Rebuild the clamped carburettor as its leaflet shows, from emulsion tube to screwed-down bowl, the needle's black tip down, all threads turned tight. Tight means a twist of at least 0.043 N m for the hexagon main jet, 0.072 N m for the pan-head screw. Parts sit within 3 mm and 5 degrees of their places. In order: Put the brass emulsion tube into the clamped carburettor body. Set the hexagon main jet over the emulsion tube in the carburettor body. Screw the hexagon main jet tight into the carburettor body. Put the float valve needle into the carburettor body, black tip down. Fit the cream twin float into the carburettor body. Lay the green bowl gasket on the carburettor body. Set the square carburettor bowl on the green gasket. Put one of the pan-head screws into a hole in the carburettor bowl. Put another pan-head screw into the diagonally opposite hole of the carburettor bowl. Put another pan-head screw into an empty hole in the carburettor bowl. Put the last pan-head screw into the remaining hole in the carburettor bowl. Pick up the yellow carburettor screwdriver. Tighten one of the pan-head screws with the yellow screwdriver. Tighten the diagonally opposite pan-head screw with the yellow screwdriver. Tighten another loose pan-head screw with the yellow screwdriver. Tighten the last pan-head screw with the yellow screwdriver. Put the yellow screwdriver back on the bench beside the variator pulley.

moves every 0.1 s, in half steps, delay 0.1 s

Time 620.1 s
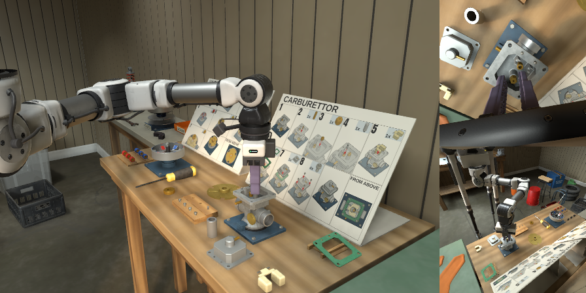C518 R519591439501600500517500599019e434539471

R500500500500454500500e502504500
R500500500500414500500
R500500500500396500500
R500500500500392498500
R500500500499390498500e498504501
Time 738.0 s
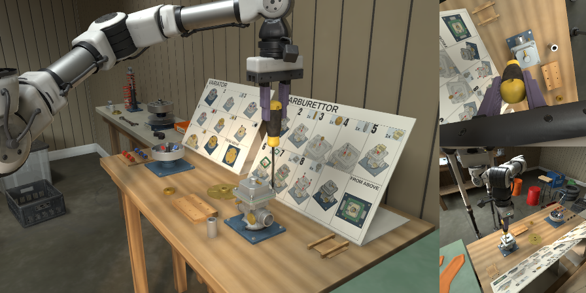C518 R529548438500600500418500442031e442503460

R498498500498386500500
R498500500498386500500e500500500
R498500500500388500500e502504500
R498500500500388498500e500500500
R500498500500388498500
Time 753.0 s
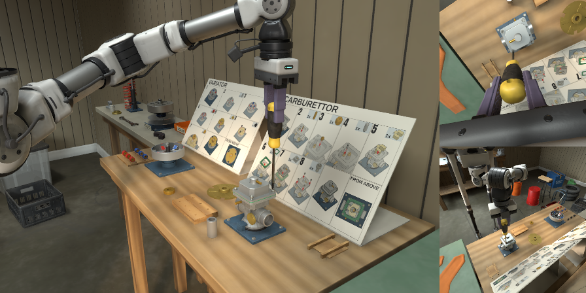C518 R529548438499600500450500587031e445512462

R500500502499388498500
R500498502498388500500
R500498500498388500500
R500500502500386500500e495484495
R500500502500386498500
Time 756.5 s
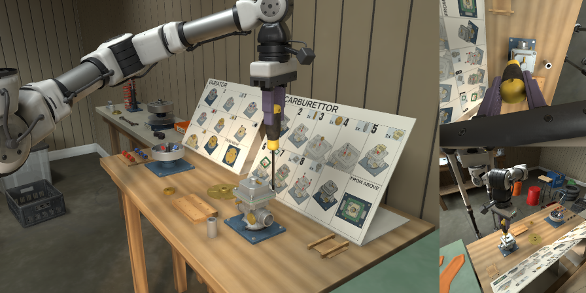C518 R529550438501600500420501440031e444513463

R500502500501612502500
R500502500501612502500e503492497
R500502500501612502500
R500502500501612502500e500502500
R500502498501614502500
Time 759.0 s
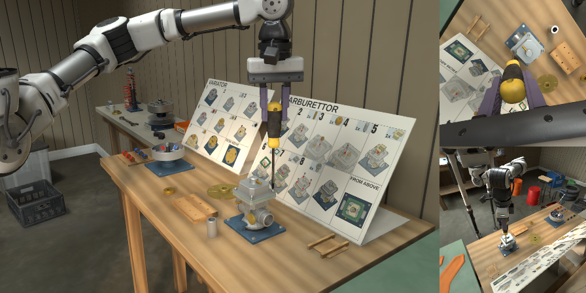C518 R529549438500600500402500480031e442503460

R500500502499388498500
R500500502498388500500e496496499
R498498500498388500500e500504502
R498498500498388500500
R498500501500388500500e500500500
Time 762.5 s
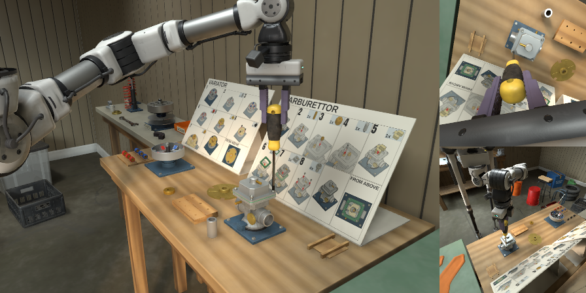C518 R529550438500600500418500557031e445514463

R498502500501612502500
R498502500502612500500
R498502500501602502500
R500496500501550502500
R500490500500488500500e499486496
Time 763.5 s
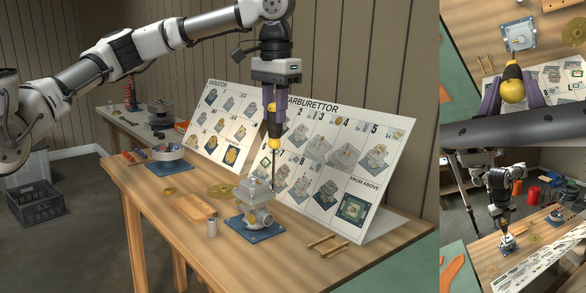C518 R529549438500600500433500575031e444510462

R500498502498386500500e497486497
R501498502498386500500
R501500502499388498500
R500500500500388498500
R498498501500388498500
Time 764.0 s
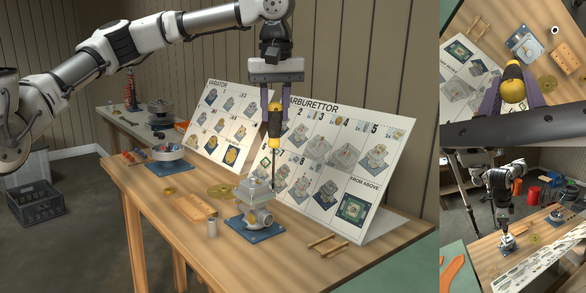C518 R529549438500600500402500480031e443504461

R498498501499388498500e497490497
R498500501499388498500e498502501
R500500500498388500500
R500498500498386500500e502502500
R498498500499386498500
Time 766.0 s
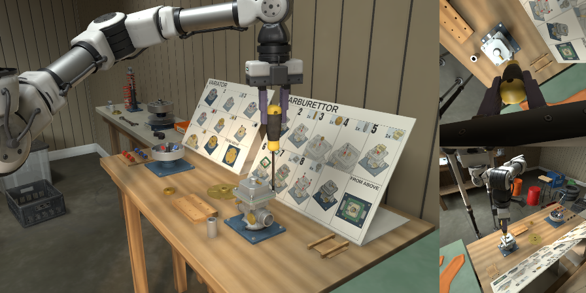C518 R528550438500600500600500509031e442503461

R500502502502590500500
R500502502501600502500
R500502502501606502500
R500502502501608502500
R500502502500606502500
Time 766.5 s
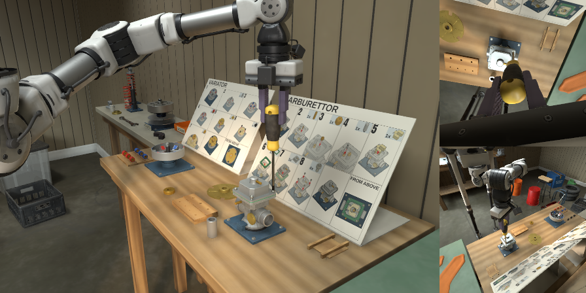C518 R528550438500600500571500429031e443509462

R500502500501606502500
R500502500501606502500e511528505
R500502500501606502500e510520502
R502502500501606502500e500496498
R502502500501606502500
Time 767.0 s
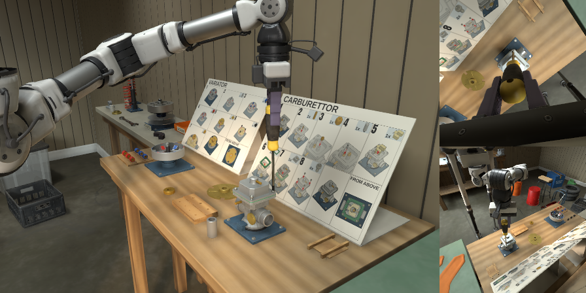C518 R528550438501600500480500402031e444513463

R500502500501606502500
R500502500501606502500e502498499
R500502500501606502500e497488497
R500502500501606502500
R500502498501606502500
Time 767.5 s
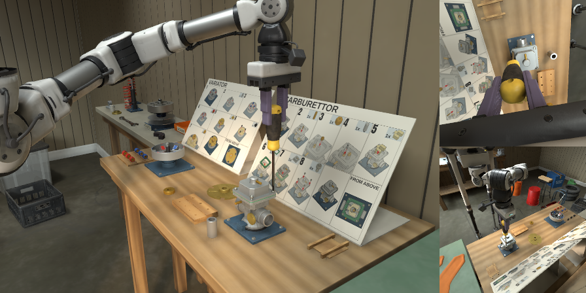C518 R529550438501600500407501462031e444513463

R500502498501606502500e507500498
R500502500501606502500e501488496
R500502500501606502500
R500502500501606502500
R500502500501606502500e499494498
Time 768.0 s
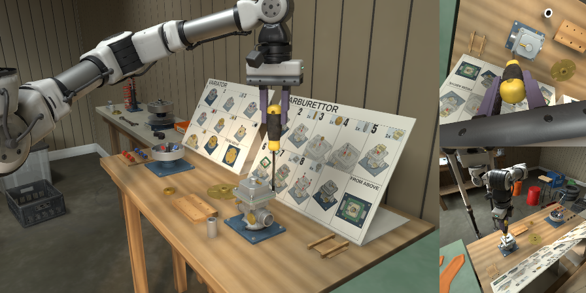C518 R529550438500600500417500556031e445514463

R498502500502604500500
R498502500502598500500
R500502500501562502500
R500502500501524502500
hold
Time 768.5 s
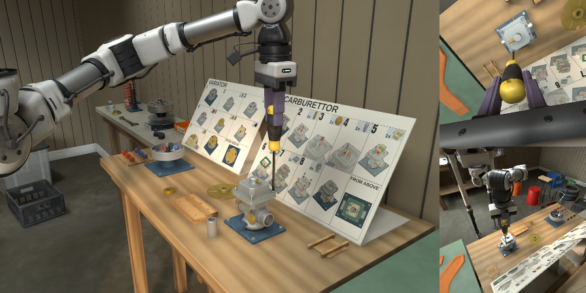C518 R529550438500600500478500598031e445514463

hold
R500502500500534500500
R500502500502562500500
R500502500502552500500
R500502500502528500500
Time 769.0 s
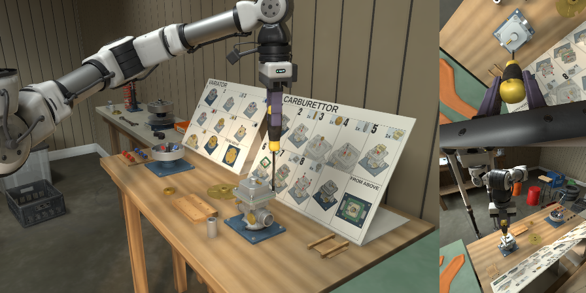C518 R528550438500600500501500600031e445515463

R500502500500512500500
hold
hold
hold
R500482500500486500500
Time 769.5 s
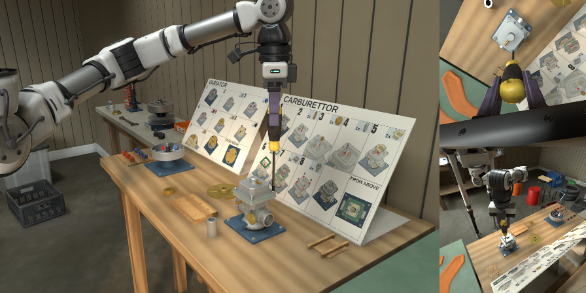C518 R528550438500600500513500599031e446516464

R500462502500468500500
R497458503500436500500e497460489
R497472505500410500500
R496482507498398500500
R496486507499394498500
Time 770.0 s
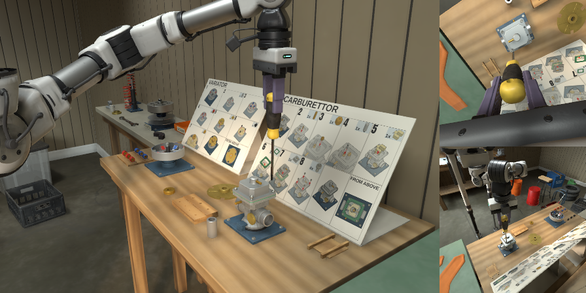C518 R528543439500600500452500588031e444508461

R494488509500394498500
R494488507500396500500
R496490509498396500500
R496492509499394498500
R494492509499394498500
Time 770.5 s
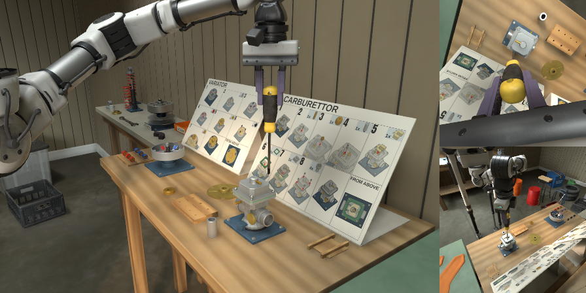C518 R526540441500600500400500509031e441501460

R494492509499396498500e490488500
R494494509500396500500e494494500
R494496509498394500500e492490498
R494496509499394498500e493500502
R494496509500394498500e493498502
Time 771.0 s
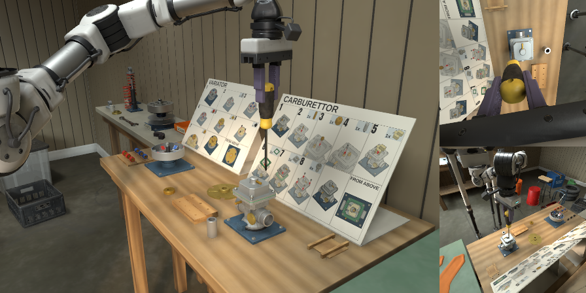C518 R525539443500600500437500423031e438499460

R496496509500396500500e497504503
R496496509498396500500e495500503
R494498509498394500500e492496500
R494498509500394498500e493502502
R494498509500396498500e491498502
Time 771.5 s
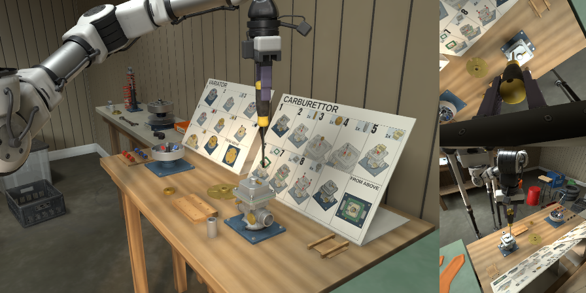C518 R523538446500600500529500404031e437499460

R494500509498396500500e493498502
R494500509498394500500e495500503
R496502509500394500500e493500502
R496502509500396500500e495506505
R494502509500396498500e491500502
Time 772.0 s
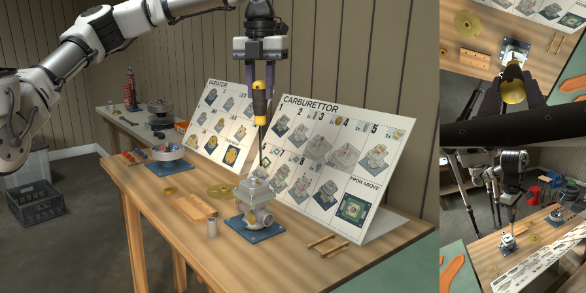C518 R522538448500600500595500470031e435499461

R494504509499394498500e491502504
R494504509498394500500e493504504
R496506507498394500500e492494500
R496510507500400500500e489484495
R496514507500428500500
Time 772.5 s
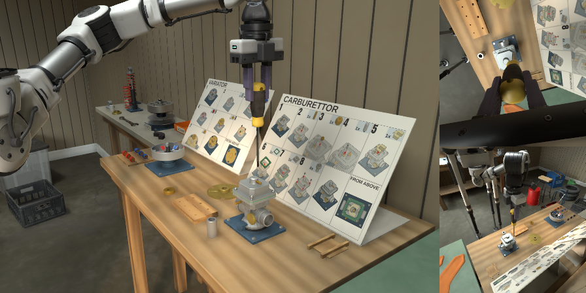C518 R520540450500600500579500561031e433498461

R497520505500460500500
R497524503500484500500
R498522500
R500512500
hold
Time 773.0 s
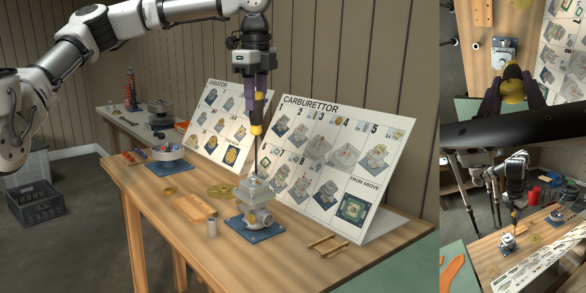C518 R520545451500600500567500574031e431498462

R500500500
hold
R500500500500498500500
R500504498
R502510499
R502512499
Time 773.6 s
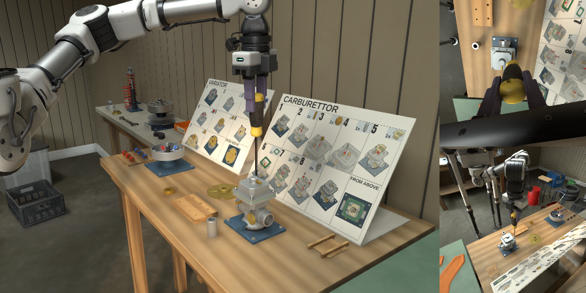C518 R520546451500600500566500575031e432499462

R500512500
R500512500
R500512500
hold
hold
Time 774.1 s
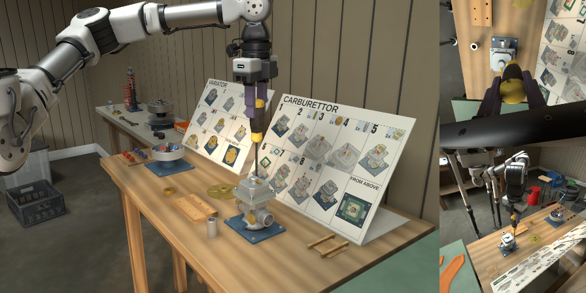C518 R520549451500600500566500575031e432500463

R500502500
R498504501498506500500
R498504501500534500500
R498504500500566500500
R500504500500590502500
R500502502500602502500
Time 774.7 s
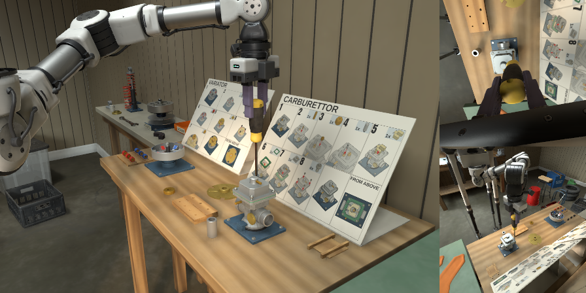C518 R520549451500600500587500549031e431503464

R500502500500606502500
R500502500500608500500
R500502500500608500500
R500502500500608502500
R500502500500608502500e508530508
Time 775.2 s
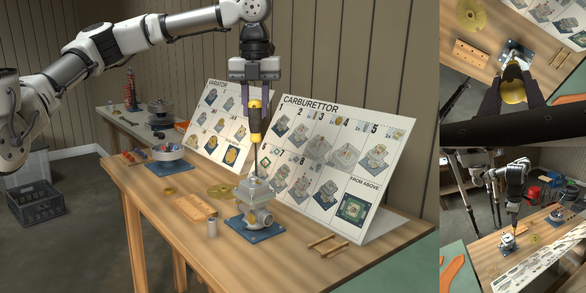C518 R520549451500600500589500455031e433509466

R500502500500608502500
R500502500500608502500
R500502500500608502500e498498500
R500502500500608502500
R502502500500608502500
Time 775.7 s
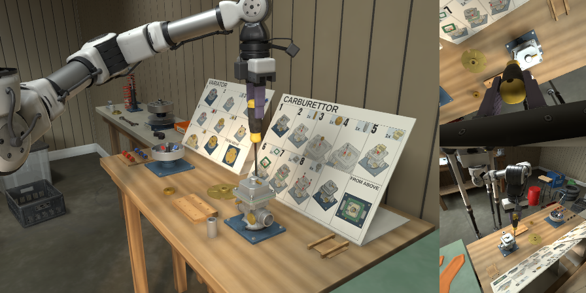C518 R520549452500600500510500400031e434512467

R502502500500608502500e505494497
R502502499500608502500
R500502498500608502500
R500502498501608502500e504508501
R500502498500608502500e497488497
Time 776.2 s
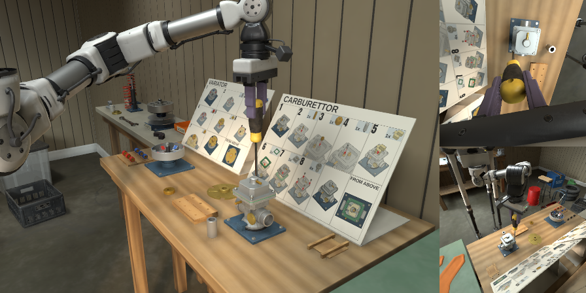C518 R520549452500600500422500438031e435513467

R500502498500608502500
R500502498500608502500
R500502498501608502500e502502500
R500502498500608502500e499490498
R500502500500608502500
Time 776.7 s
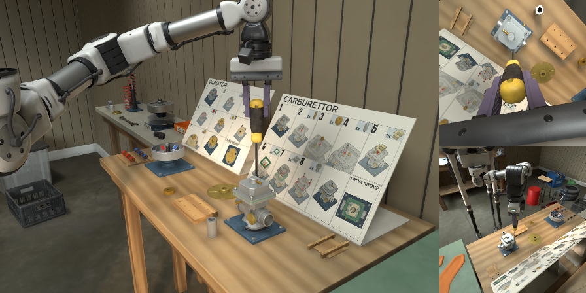C518 R520549451500600500405500533031e434512467

R500502498501608502500e502506500
R499502498501608502500e496494499
R498502500500608502500
R498502500500598502500
R500496500500546502500
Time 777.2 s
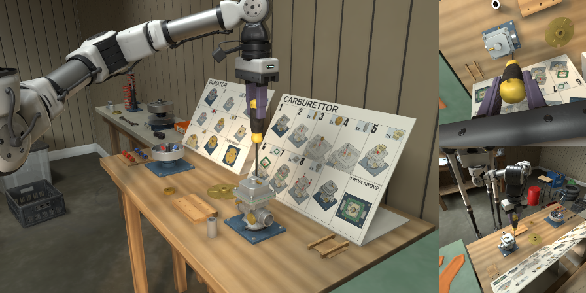C518 R520549451500600500476500597031e435514467

R500490500500486500500
R500490500500436500500
R500494500500404500500e494472492
R502498500499390498500
R501498502499388498500
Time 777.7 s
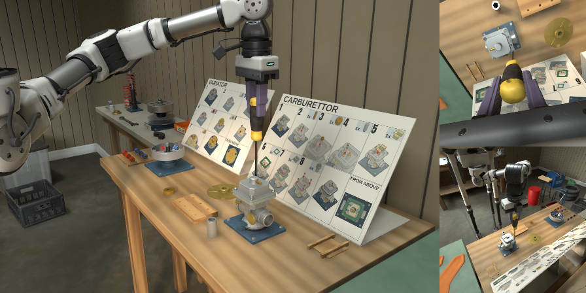C518 R520548451500600500440500580031e434509466

R500500502499388498500e497488497
R500500502498388500500
R500500502498388500500
R500498502500388498500
R500498500500388498500
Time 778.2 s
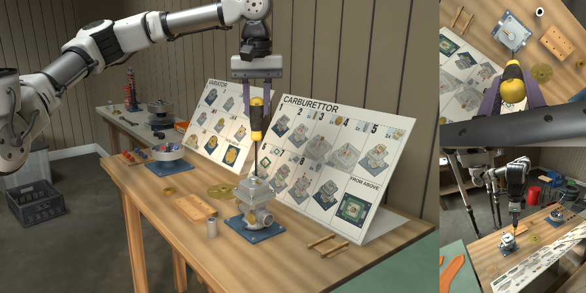C518 R520548451500600500401500489031e432504464

R500500502500386498500e496496499
R498500501498386500500
R498500500498388500500e500504502
R498498500499388498500e500504502
R500500500500388498500
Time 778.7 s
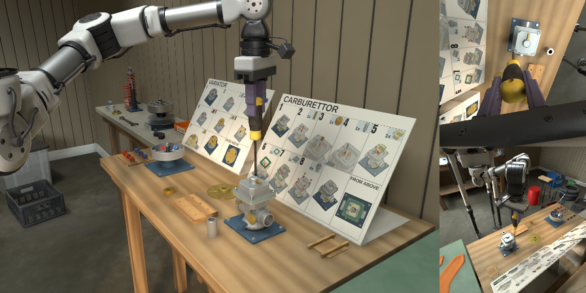C518 R520548451500600500459500409031e432503464

R500500502500388500500e500500500
R498498500498388500500e500504502
R498500500499388498500e499506504
R498500500500386498500e500502502
R499500498500386500500
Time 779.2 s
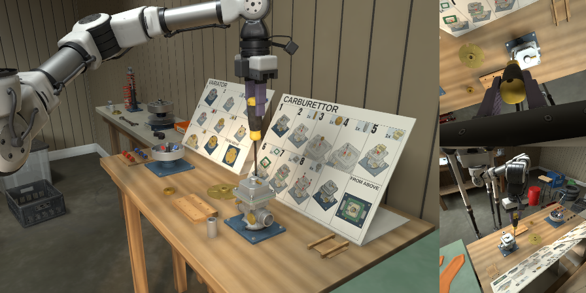C518 R520548452500600500549500413031e432503464

R500500498498388500500e499490496
R500498498499388498500e503508503
R500500500500392498500e501510504
R500506500500418500500
R500510498500452500500
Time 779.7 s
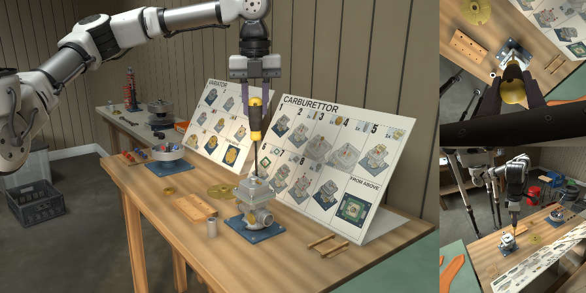C518 R520548451500600500600500506031e432503464

R500508498500506500500
R500504502500556500500
R500502502500590502500
R500502500500606502500
R500502500501614502500
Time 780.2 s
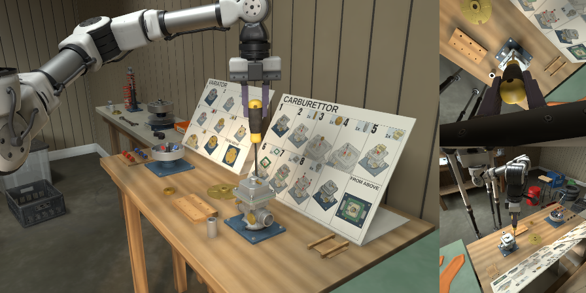C518 R520549451500600500596500471031e432506466

R500502500500614502500e503516505
R500502502500612502500
R500502500500612502500
R500502500500614502500
R502502500500614502500
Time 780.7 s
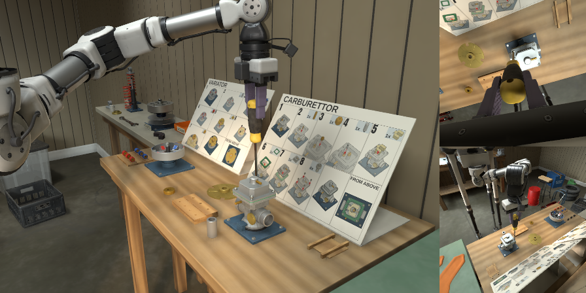C518 R520549451500600501523500403031e434511467

R502502500500612502500e508514502
R500502498500612502500
R500502498501612502500e500496498
R500502498501612502500e501488496
R500502500499612504500
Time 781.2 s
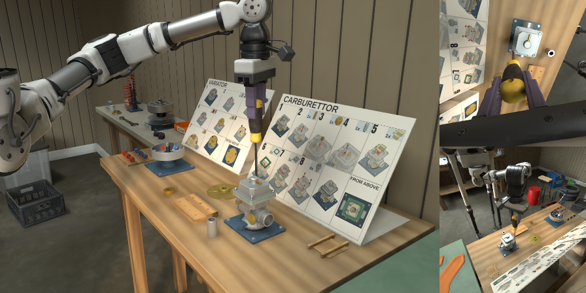C518 R520549451500600501428501431031e434512467

R500502498499612504500e504508501
R500502498501612502500e500492498
R500502498501614502500
R500502498500614502500
R500502500501612502500e499494498
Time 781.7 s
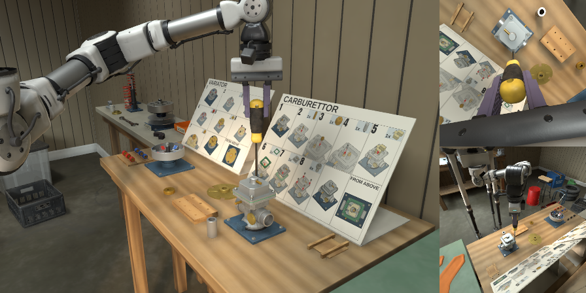C518 R520549451500600500404500528031e435514467

R498502500501612502500
R498502500501612502500e500506502
R500502498501612502500
R500502498501606502500
R500502500500568502500
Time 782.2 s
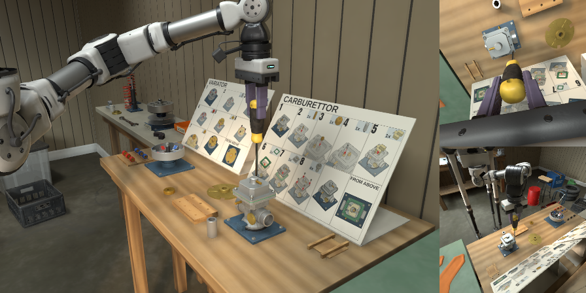C518 R520549451500600500475500597031e435515468

hold
hold
R498502500500500500500
hold
R500502500
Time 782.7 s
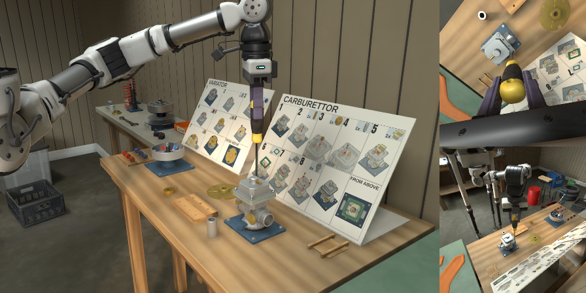C518 R520549451500600500495500600031e435516468

R500500500500496502500
R500496500500482500500
R500490500500462500500
R500490500500430500500
R502496500498404500500
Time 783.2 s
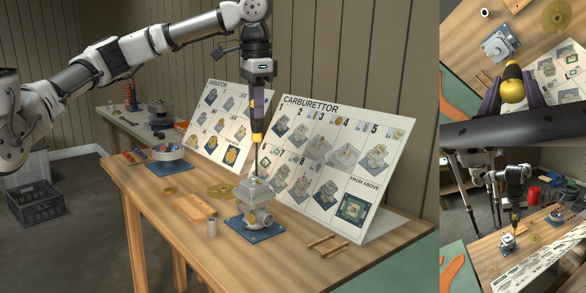C518 R520549451500600500482500598031e435515468

R501498502499390498500
R501498502500388498500
R500498502500388498500
R500498500499388498500
R500500502499388498500
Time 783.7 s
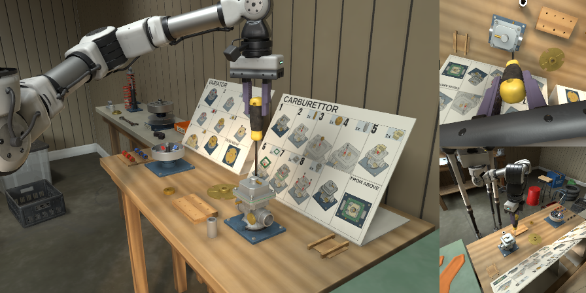C518 R520548451500600500405500530031e433508466

R500500502498388500500e492468490
R500500502498388500500
R500498502500386498500e495486495
R498498501500386498500e498500500
R498500500499388498500
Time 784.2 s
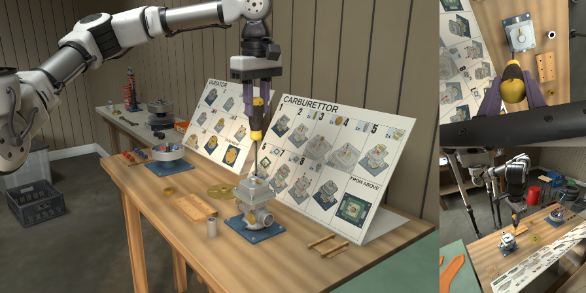C518 R520548452500600500426500433031e432503464

R498500500499388498500e500500502
R498500500498388500500
R500500500498388500500e504504501
R500500500500388498500e500506502
R498500500500388498500e498500500
